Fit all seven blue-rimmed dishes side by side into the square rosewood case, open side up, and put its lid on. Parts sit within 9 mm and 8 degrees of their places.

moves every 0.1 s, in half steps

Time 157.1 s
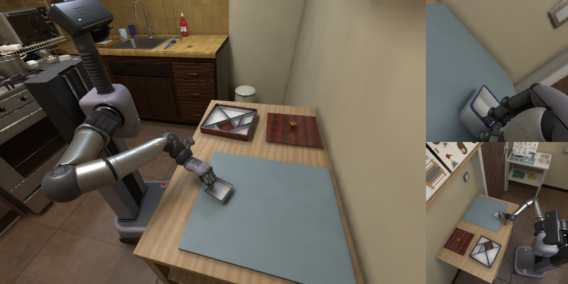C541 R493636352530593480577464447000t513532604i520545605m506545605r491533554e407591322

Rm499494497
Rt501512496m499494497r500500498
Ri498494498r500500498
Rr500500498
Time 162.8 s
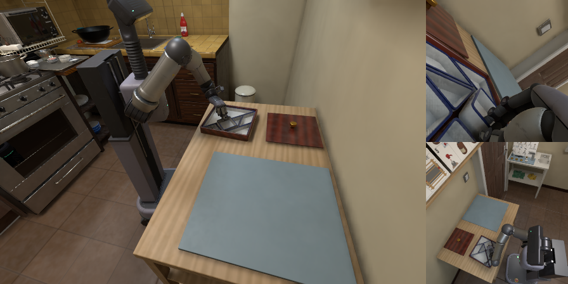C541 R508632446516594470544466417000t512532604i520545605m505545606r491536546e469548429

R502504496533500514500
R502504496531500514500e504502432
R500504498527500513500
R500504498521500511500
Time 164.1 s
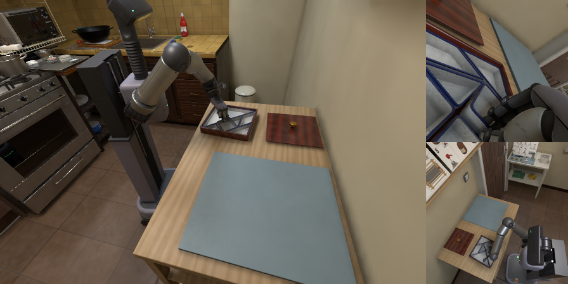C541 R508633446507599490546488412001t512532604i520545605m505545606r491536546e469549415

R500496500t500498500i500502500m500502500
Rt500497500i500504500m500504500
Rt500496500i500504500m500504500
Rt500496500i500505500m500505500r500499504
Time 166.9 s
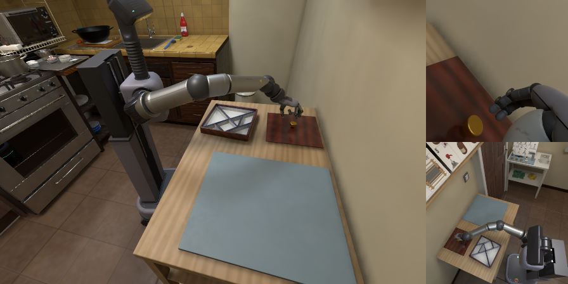C541 R586625434517598497597482482042t512512604i520566605m505567605r491534555e485573410

R544520496500484502500
hold
hold
hold
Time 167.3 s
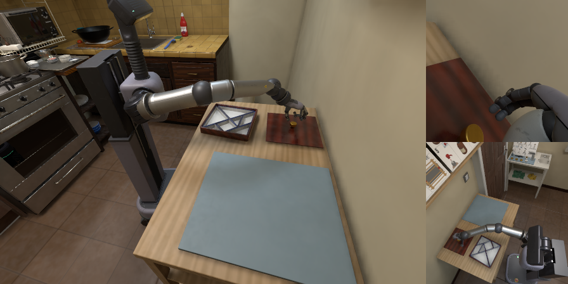C541 R590627434517599498598483487042t512512604i520566605m505567605r491534555e488581413

hold
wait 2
Re500508492
hold
Re503516488
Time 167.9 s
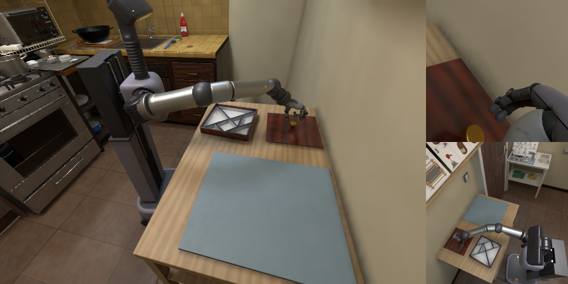C541 R590627434517599498598483487042t512512604i520566605m505567605r491534555e488582413

hold
hold
hold
hold
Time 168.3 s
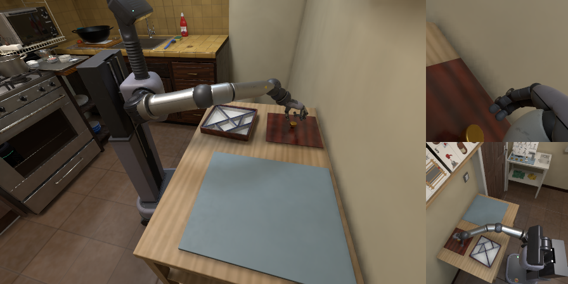C541 R590627434517599498598483487042t512512604i520566605m505567605r491534555e489583412

hold
R498512500500500498500
R498526502
R498540500
R498544502t500501500m500499500
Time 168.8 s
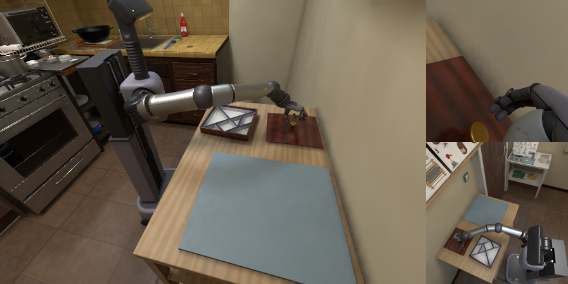C541 R590630434518598498598482487042t512512604i520566605m505567605r491534555e489584411

R498538502t501506500i500498500m500497500
R498530502t500501500i500500501m500499500
R496520502t500506500i500497500m500497500
Rt500498500i500499500m500500499
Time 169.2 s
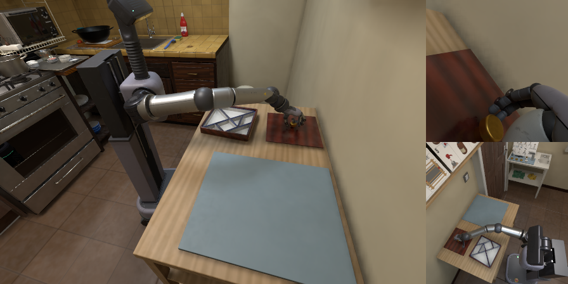C541 R590636434518598498598482487037t513515604i520566606m505565605r491534555e489586411

Rm500501500
Rt500503500i500496500m500496500
Ri500495500
Ri500495500
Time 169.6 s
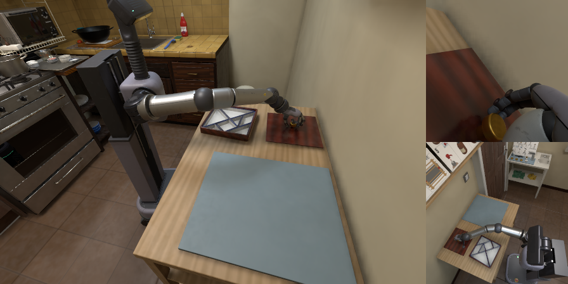C541 R590637434518598498598482487032t513517604i520561605m505562605r491534555e489586411

Rt500504500i500495500m500495500
Rt500503500i500495500m500495500
Rt500503500i500495500m500495500
Rt500504500i500495500m500499500
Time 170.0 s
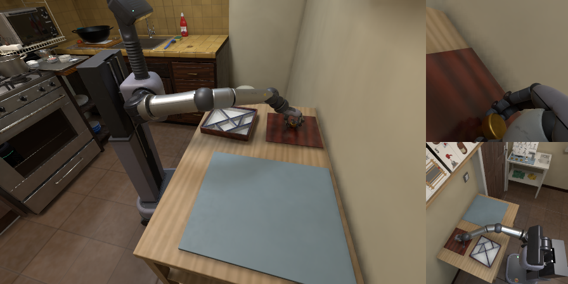C541 R590637434518598498598482487023t513521604i520556606m505557605r491534555e489586411

Rt500504500i500499500m500501500
Rt500501500i500498500m500499500
Rt500506499i499496499m500495499
Rt501511497i499492498m500492498r500500498
Rt501515495i499491497m500492497
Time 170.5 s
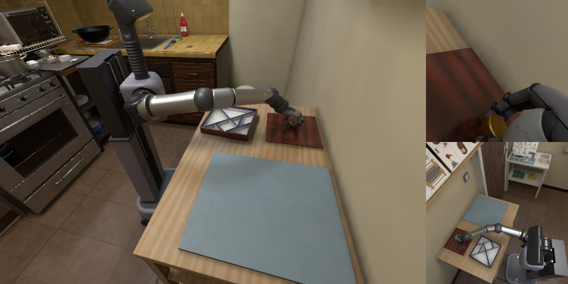C541 R590637434518598498598482487019t513523604i520554606m505555605r491534555e489586411

Rr500500497
Rt501515495i499491497m499493497
Rt501514496r500500498
Rr500500498
Rt502513497r500500498
hold
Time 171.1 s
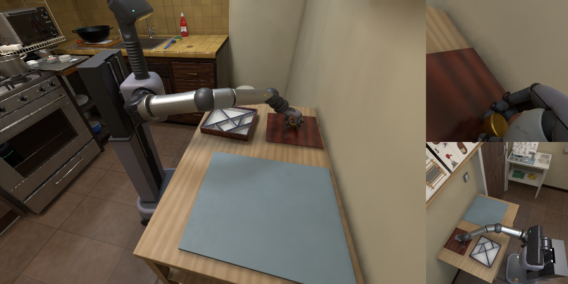C541 R590637434517598498598483487015t512526604i521553605m505554605r491534550e489586411

Ri498491497r500501498
hold
hold
R498492500r500501498
R496490500
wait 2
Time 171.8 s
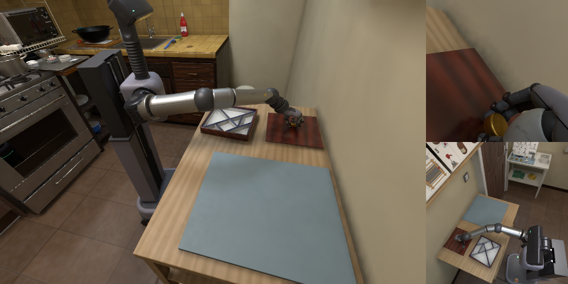C541 R590637434517598498598483487015t512526604i520553605m504554605r491535547e489586411

R496492502
hold
hold
R496484502
R496474502
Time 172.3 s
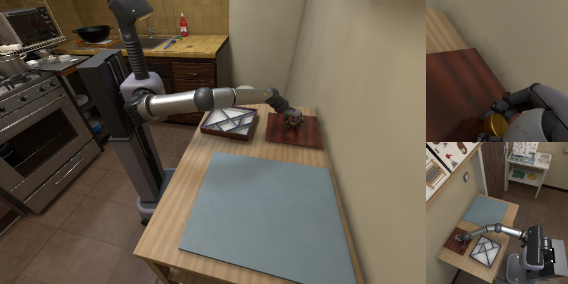C541 R590636434517598498598482487015t513526604i520553605m504554605r491535547e489586411

R496454502
R496438502
R496418502e496476502
R496412502e494478502
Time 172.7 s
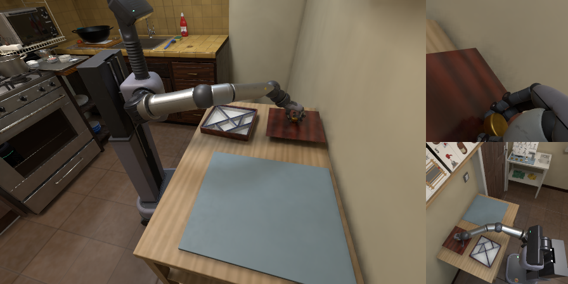C541 R590628434518598498598482487015t513526604i520553605m504554605r491535547e488583411

R496420502e496480506
R496434500
R496456502
hold
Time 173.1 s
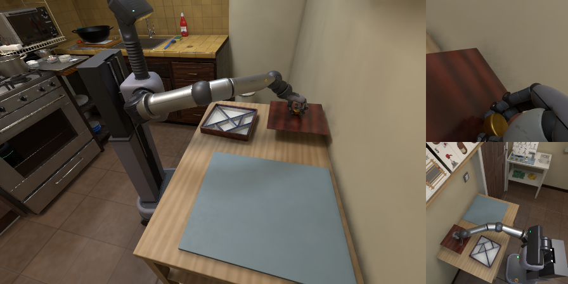C541 R590619434517598498598482487015t513526604i520553605m504554605r491535547e488580412

hold
hold
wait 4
R496496502
hold
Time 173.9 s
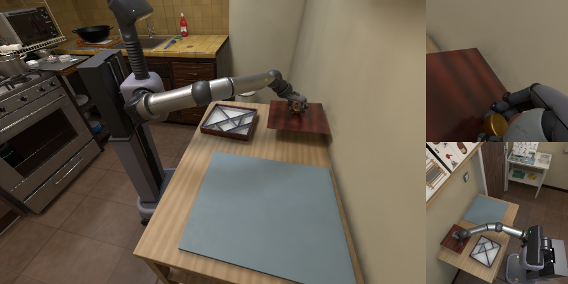C541 R590618434517598498598482487015t513526604i520553605m504554605r491535547e488580412

hold
hold
hold
R478494505
R458494510
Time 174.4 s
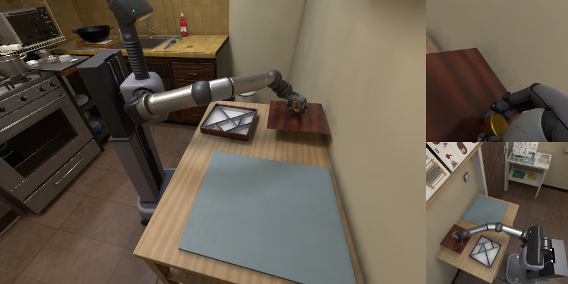C541 R589619434517598498598482487015t513526604i520553605m504554605r491535547e488579411

R429494518500502500500
R401494523e460436436
R377494531500504502500e450432433
R360496534
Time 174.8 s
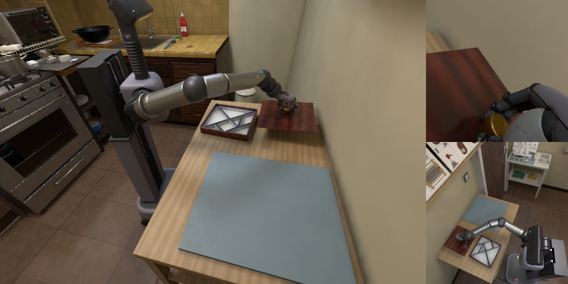C541 R577619437518598498597482486015t513526604i520553605m504553605r491535547e482570402

R350494536500504502500
R346496536500504504500
R344496539e446450463
R344496539500504504500e448458469
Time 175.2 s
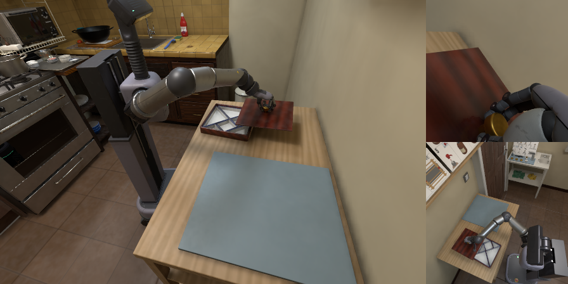C541 R557619442517599498597483484015t513526604i520553605m504553605r491535547e473560394

R346496538e453462475
R348496536500504502500e455462482
R356504534e464468492
R370512531500504504500
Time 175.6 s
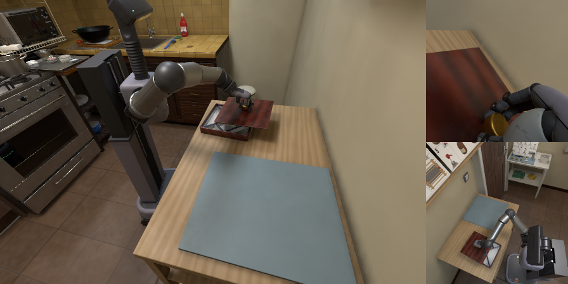C541 R531619448516599498597484482015t513526604i520553605m504553605r491535547e466555391

R395518526
R421518520
R451512513
hold
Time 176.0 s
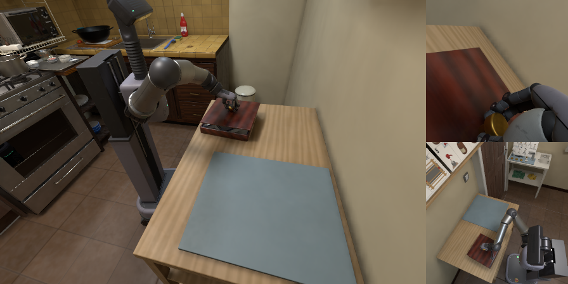C541 R517622451515599498597485481015t513526604i520553605m504553605r491535547e463552391

hold
hold
hold
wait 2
Rt501513496i498490497m501495498r500501500
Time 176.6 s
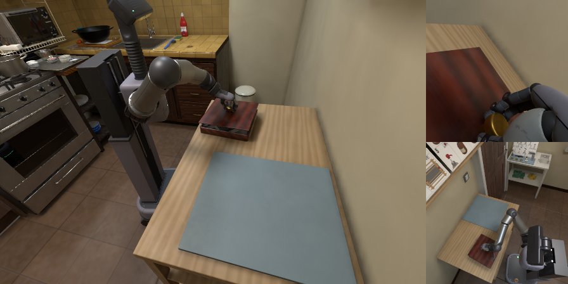C541 R516623452514599498597486481014t513526604i520553605m504553605r491536547e463552392

R500496502
hold
hold
hold
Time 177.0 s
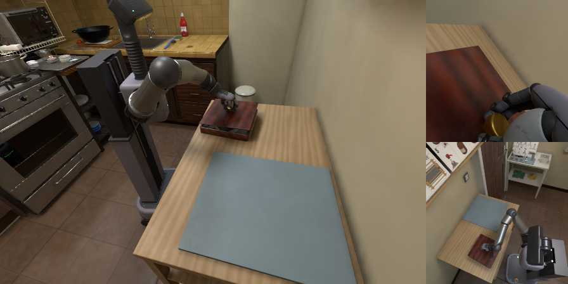C541 R516623452514599498597486481014t512526604i520552605m506553605r491536547e463552392

hold
R504506506502502500500
R510516507504502500500
R510522507506502502500
R504522506
